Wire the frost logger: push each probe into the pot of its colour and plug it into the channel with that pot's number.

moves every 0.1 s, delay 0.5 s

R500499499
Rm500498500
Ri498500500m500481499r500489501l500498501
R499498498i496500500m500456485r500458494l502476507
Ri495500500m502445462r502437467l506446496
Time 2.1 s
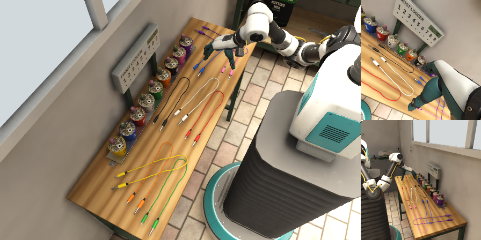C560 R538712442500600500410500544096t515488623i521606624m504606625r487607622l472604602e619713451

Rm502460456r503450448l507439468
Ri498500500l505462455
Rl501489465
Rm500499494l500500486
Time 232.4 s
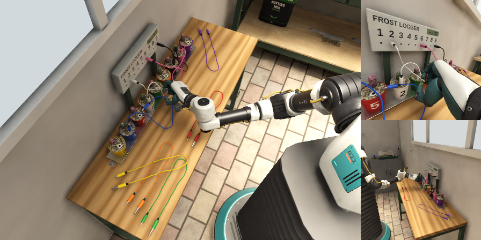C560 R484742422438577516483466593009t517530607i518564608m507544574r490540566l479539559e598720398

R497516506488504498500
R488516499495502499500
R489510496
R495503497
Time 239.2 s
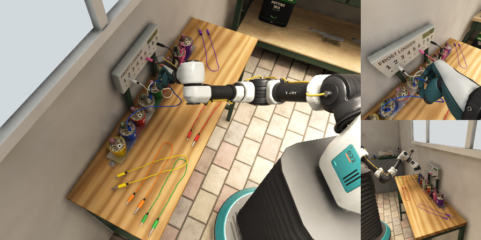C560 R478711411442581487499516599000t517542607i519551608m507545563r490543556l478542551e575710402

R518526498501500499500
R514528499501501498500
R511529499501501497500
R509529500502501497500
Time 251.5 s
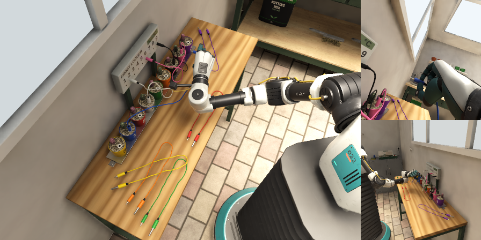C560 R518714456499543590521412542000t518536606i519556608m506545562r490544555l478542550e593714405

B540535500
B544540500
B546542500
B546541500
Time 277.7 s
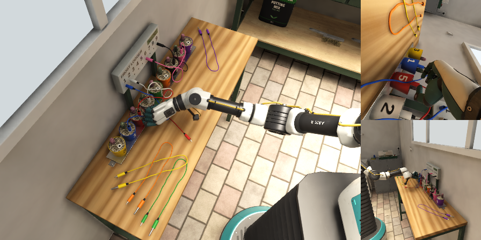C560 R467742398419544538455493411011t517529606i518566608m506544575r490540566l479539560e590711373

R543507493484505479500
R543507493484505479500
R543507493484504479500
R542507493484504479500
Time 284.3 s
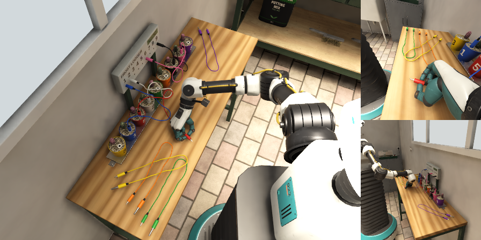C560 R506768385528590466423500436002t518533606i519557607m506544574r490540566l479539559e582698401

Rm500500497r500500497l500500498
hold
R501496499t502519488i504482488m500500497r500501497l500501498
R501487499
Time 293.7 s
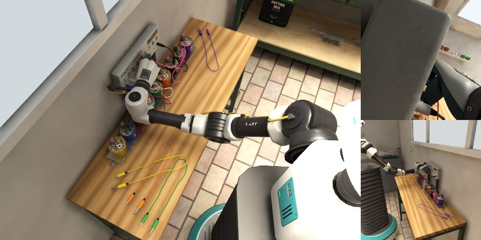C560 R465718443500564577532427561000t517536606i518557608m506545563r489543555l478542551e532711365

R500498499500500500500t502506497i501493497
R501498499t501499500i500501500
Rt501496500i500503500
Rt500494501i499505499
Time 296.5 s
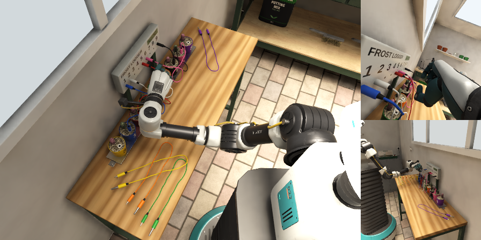C560 R475713418496564577529427562011t517529606i517566608m506544574r490540566l479539560e547721351

B491523524
B496511512
hold
hold
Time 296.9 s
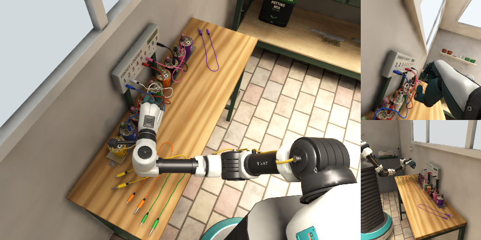C560 R466712376484563576520427565011t517529606i517566608m506544574r490540566l479539560e546721327

hold
hold
R502496495
hold
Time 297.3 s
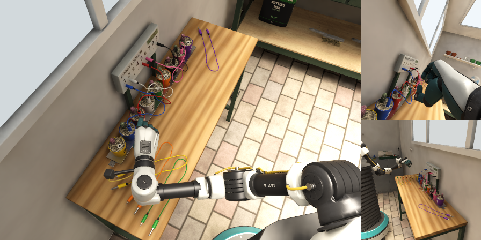C560 R465712364480563575516427566011t517529606i517566608m506544574r490540566l479539560e546721319

hold
hold
R501503495497496499500
R502508489494492498500
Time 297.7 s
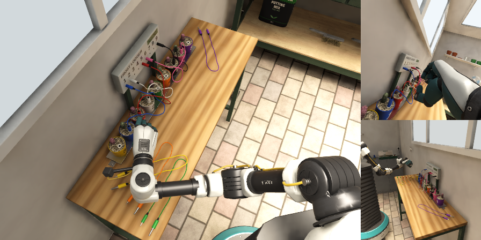C560 R464712366480564575516427566011t517529606i517566608m506544574r490540566l479539560e546721319

R504514483492487498500
R504519479489484497500
R505523476487481496500
R504525474485478496500
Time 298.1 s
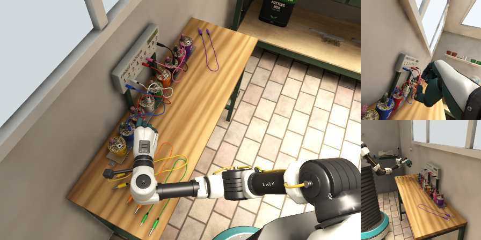C560 R464712366480564574516427567011t517529606i517566608m506544574r490540566l479539560e547722319

R504527474484477496500
R503527474484477496500
R503526474485478496500
R502526474485478495500
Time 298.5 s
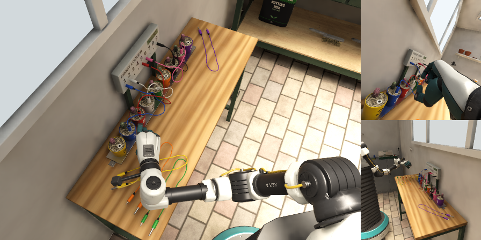C560 R464720358470574559499437578011t517529606i517566608m506544574r490540566l479539560e557726318

R502527473484477495500
R501528473484477496500
R501528474484478496500
R501527475485478495500
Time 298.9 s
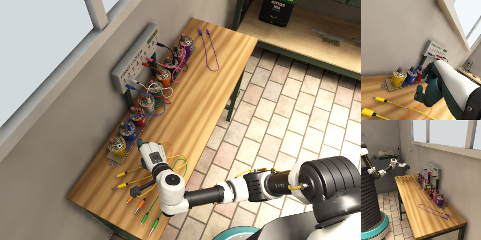C560 R465733346460587529468457584011t517529606i517566608m506544574r490540566l479539560e570728321

R501525476486480496500
R500524478487481497500
R500518483490485497500
R500513488493490497500
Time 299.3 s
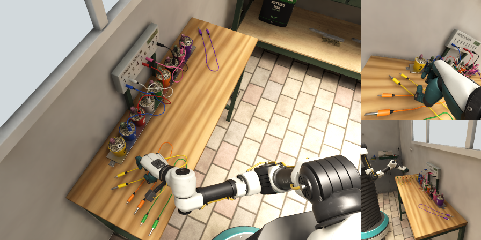C560 R466745333462592495439478576011t517529606i517566608m506544574r490540566l479539560e578726329

R500506493496495499500
hold
hold
hold
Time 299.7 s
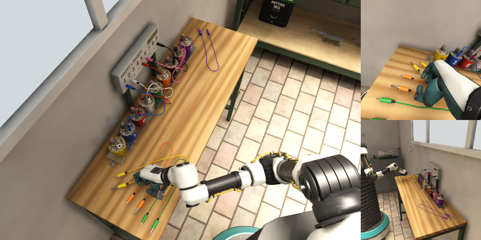C560 R467756323472590468419496558011t517529606i517566608m506544574r490540566l479539560e580723335

hold
hold
R499500500
hold
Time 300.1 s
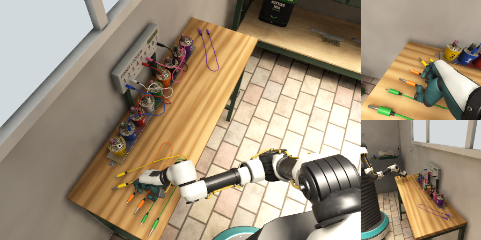C560 R467758320476589461415500552011t517529606i517566608m506544574r490540566l479539560e580722336

R499500499
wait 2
R496503493
R493508486500499499500
R491511484
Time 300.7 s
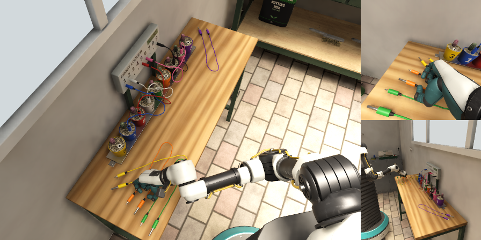C560 R467759321476589461415500552011t517529606i517566608m506544574r490540566l479539560e580723336

R492512486
R494512490
R497510494
R499509497
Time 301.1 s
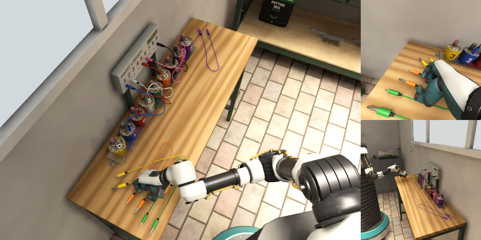C560 R466760319476589461415500552011t517529606i517566608m506544574r490540566l479539560e578725332

R501508499
R501504499
hold
hold
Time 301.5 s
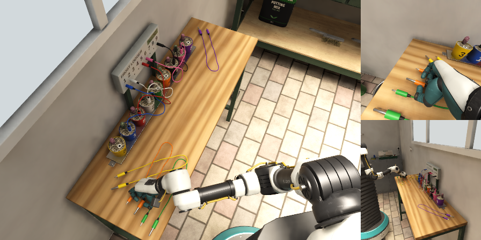C560 R463766314477589461414501552011t517529606i517566608m506544574r490540566l479539560e576727324

Rt500502501i500498500
Rt500504500i500495500
hold
Rt500504500i501495500
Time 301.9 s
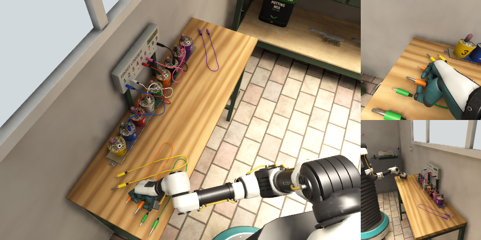C560 R462768314477589461414500552011t517529606i517565608m506544574r490540566l479539560e576728323

Rt500501500i501495500
Rt499498500
Rt500499500i500499500
Rt500510496i501491495m500500498r500501499l500500498
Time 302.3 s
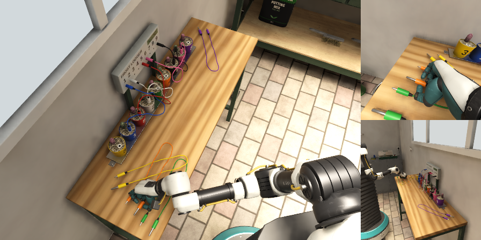C560 R463768314477589461414500552008t518531606i518563608m506544574r490540566l479539560e576728323

Rt501519491i503484490m500500497r500500497
Rt503524486i505480486m500500497l501500497
Rm500500497r500500497
Rm500500497r500500497l501501497
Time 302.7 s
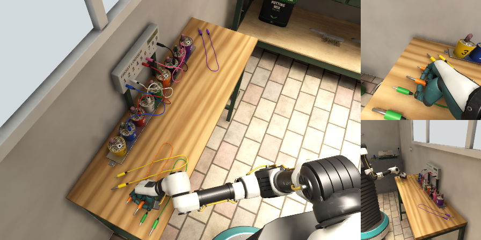C560 R462768314477589461414500552005t518531606i519558608m506544574r490540566l479539560e576728323

Rt503522487i505479487m500500497
Ri505479486m500500497r500500497l500500498
Rt502523486m500500497r500501497l500500498
hold
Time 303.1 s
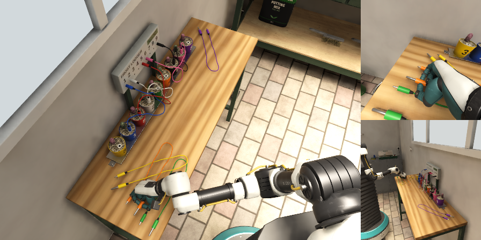C560 R463768314477589461414500552001t518534605i519557606m506544571r490540563l479539557e576728323

Ri505478485m500500497r500501498l500501498
hold
hold
R500492499t503523485m500501499r500501499l500501499
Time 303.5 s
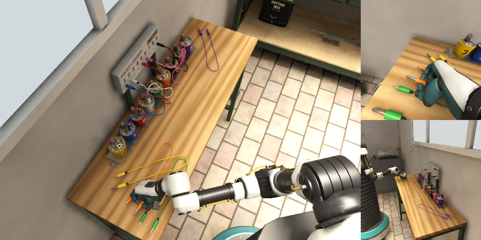C560 R463768314477589461414500552000t518535605i519557607m506544567r490540560l479540554e576728323

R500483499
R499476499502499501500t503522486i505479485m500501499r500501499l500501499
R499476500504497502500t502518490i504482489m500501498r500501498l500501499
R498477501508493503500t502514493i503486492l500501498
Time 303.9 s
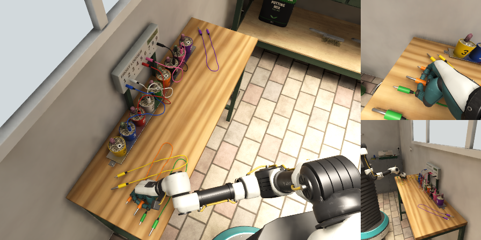C560 R463768314477589461414500552000t518535606i519557607m507544564r490541557l478541552e576728323

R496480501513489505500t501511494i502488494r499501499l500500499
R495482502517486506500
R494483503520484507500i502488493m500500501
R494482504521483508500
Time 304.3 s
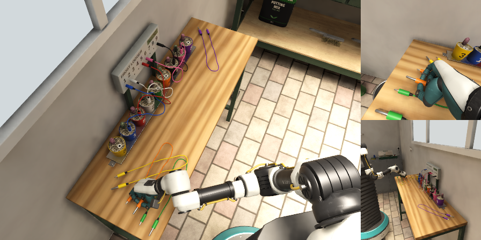C560 R462761314476590463414499551001t518535606i518557608m506545563r490542556l478542551e575727326

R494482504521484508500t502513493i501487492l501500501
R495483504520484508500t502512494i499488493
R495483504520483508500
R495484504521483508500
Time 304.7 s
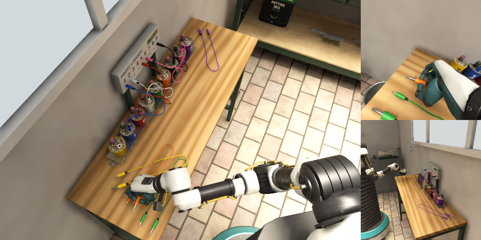C560 R461754315475594477407484534002t518534606i520557608m507546561r490543555l478542550e574726327

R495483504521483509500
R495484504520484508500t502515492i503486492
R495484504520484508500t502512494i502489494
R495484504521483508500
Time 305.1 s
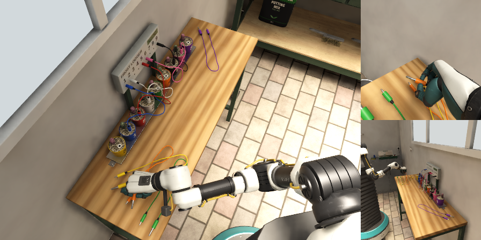C560 R458747318467594499406467503002t517534606i518557608m506546562r489543555l478542551e574725330

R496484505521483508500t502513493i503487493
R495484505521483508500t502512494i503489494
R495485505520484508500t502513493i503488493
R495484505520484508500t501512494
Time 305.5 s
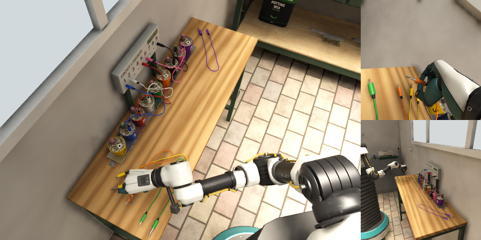C560 R455739322452586519415460465002t517534606i518557608m506546562r489543555l478542551e575723335

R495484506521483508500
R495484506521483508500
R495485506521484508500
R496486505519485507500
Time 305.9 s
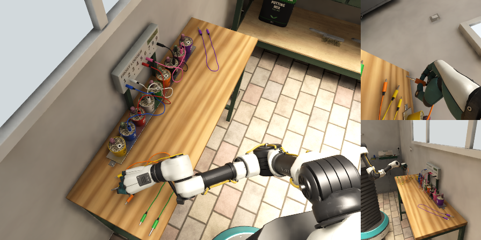C560 R452733324438574528430465438002t518534607i522556609m506546562r489543555l478542551e575718343

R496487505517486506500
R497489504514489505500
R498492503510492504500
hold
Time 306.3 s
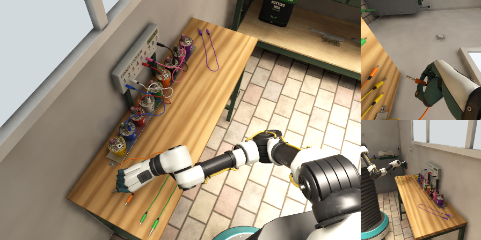C560 R450727327424556531451480415002t518534606i518556608m506546562r489543555l478542551e574711353

R499498500502499501500
hold
hold
hold
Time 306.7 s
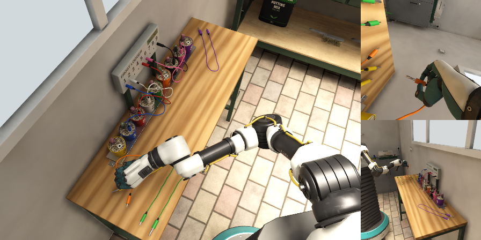C560 R448721330413541527469499405002t518534606i519556608m506546562r489543555l478542551e572703360

B500499498
B498495492
B495489483
B492482474
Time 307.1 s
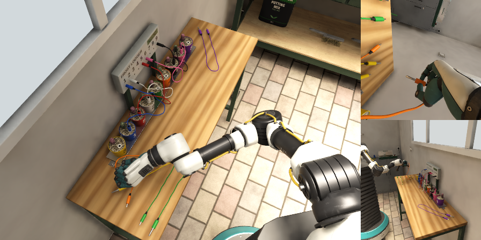C560 R447721330413540527470500404002t518534606i519556608m506546562r489543555l478542551e572702361

B490477465
B488472458
R502498499 B486468452
B485466448
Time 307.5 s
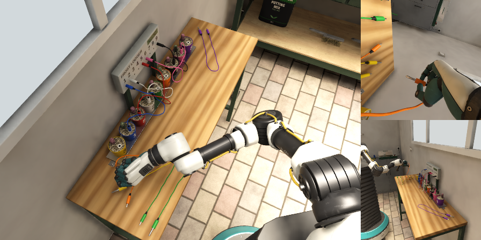C560 R448721333413540529469500405002t518534606i519556608m506546562r489543555l478542551e575702364

B484465445
B483464444
B483464443
B484465445
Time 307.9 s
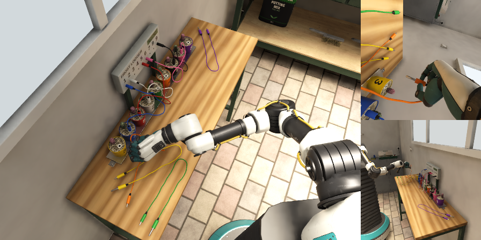C560 R461721361417540538458500409002t518534606i519556608m506546562r489543555l478542551e592702378

B485468450
B487471456
B489476463
B492481470
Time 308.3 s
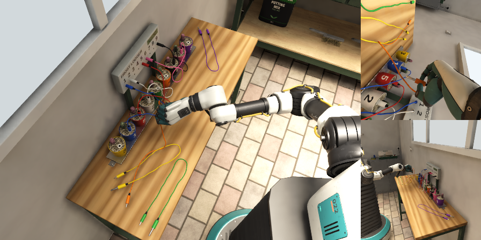C560 R486721398424540552443500418002t518534606i519556608m506546562r489543555l478542551e618702393

B494486479
B497492489
hold
hold
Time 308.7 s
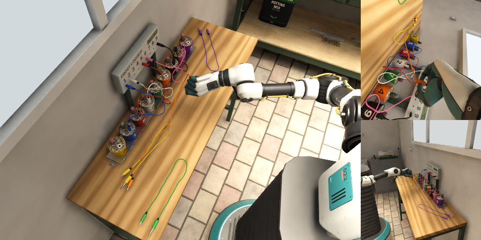C560 R513721427433540562432500427002t518534606i519556608m506546562r489543555l478542551e640703401

hold
hold
hold
hold
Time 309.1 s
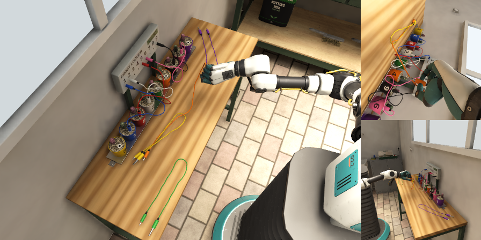C560 R524721437436540566428500431002t518534606i519556608m506546562r489543555l478542551e647703403

hold
hold
hold
R489499504
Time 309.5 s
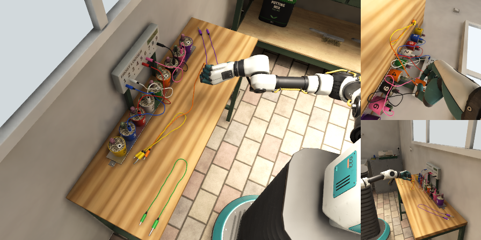C560 R523721436436540566428500431002t518534606i519556608m506546562r489543555l478542551e647702404

R477499510501500501500
R464499515502500502500
R455499518502500503500t502515492i503487491
R450499519502500503500t502517491i503484490
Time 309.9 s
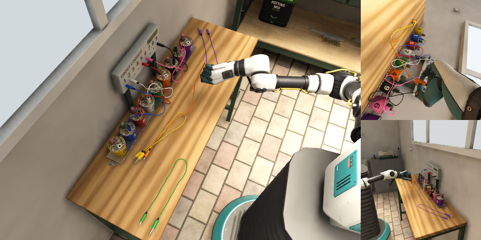C560 R523721436436540566428500431002t518534606i519556608m506546562r489543555l478542551e647702404

R450500520503500502500t503519489i504482488
R453502520502500502500t503521487i505481486
R458505518t503523485i505479484
R465510516t503524484i505478483
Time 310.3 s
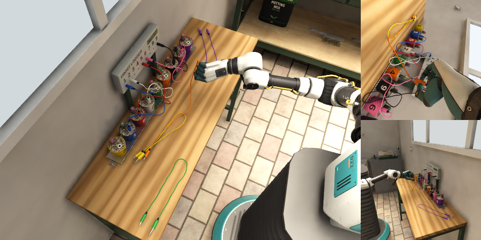C560 R512721442436538567428499431002t518534606i519556608m506546562r489543555l478542551e630712398

R472514513
R484517508
R494517503
R500511500501500500500t503523486i505479485
